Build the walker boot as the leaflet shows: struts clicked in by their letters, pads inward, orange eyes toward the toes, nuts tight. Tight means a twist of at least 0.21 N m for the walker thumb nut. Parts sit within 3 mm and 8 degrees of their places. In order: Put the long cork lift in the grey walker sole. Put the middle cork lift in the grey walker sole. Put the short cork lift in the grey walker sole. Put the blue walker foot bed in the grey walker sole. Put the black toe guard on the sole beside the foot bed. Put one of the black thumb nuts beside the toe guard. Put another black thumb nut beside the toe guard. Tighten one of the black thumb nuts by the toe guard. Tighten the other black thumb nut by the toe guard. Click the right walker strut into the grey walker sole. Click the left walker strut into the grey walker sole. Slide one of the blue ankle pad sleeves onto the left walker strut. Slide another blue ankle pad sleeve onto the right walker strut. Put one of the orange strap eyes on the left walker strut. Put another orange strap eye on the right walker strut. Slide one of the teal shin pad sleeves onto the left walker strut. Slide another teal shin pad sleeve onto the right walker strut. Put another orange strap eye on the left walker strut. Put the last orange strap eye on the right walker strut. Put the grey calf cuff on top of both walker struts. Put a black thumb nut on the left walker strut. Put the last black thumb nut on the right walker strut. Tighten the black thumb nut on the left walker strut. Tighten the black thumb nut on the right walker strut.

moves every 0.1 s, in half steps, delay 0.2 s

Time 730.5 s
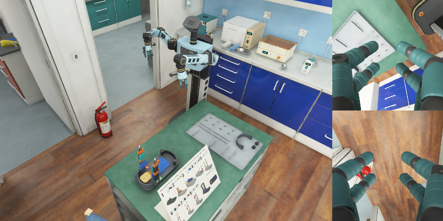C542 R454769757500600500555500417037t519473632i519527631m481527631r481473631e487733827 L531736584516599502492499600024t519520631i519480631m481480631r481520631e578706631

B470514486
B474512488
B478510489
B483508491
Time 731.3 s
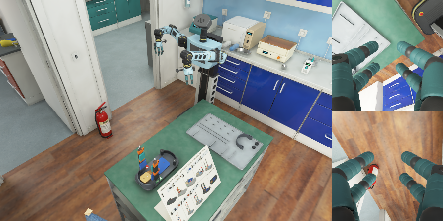C542 R476769773500600500549500413037t519473632i519527631m481527631r481473631e511733839 L541736596516599501499499600024t519520631i519480631m481480631r481520631e590706639

B498518485
B497533473
B497546462
B497555454
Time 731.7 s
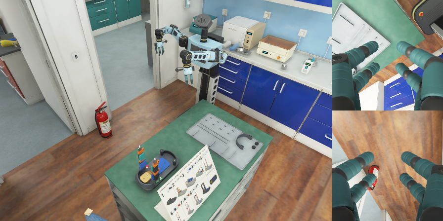C542 R480770775501600500547499412037t519473632i519527631m481527631r481473631e521733838 L539736595517599501502499600024t519520631i519480631m481480631r481520631e592706634

B496560450
B496560451
B497556454
B497546461
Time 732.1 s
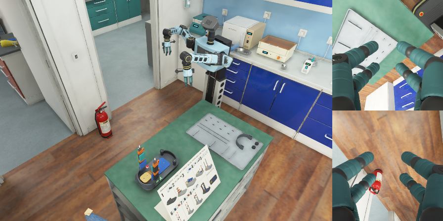C542 R503769772500600500535500406037t519473632i519527631m481527631r481473631e551733831 L539736586516599499515499599024t519520631i519480631m481480631r481520631e593706619

B497533472
B498518485
hold
hold
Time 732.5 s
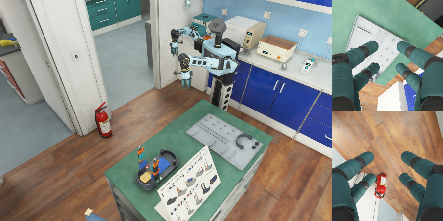C542 R517769769500600500526500403037t519473632i519527631m481527631r481473631e567733825 L536736580516599498524498597024t519520631i519480631m481480631r481520631e593706611

hold
hold
hold
hold
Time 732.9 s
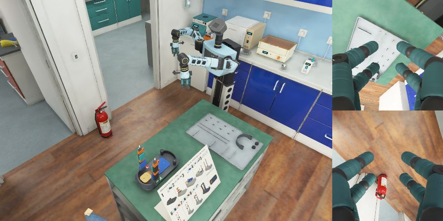C542 R518769770500600500525500403037t519473632i519527631m481527631r481473631e569733824 L534736582516599497525499597024t519520631i519480631m481480631r481520631e593706610

hold
hold
L502498502
L506488500
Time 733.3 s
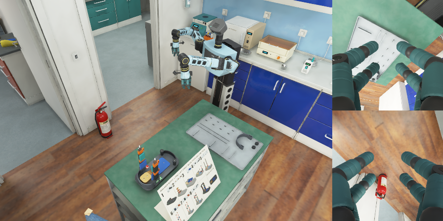C542 R518769770500600500525500403037t519473632i519527631m481527631r481473631e569733824 L535736581516599497525499597024t519520631i519480631m481480631r481520631e593706610

L514478495500496500500t500499500i500501500m500501500r500499500e499488512
L539484480500490502500t500495498i500506498m500507498r500494498e537476484
L568502465500482504500t500498500i500503500m500503500r500497500e578476452
L592532452500474504500t500496498i500506498m500506498r500494498e616488425
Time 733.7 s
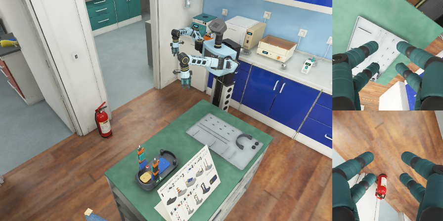C542 R518769770500600500525500403037t519473632i519527631m481527631r481473631e569733824 L535734581516599497524499597023t519519631i519480631m481480631r481520631e594704610

L607556447502470506500t500501501i500499501m500499501r500501501e630504420
L611572445502468506500i500499501r500501501
L611578447502468506500m500498501
L611578447502468504500
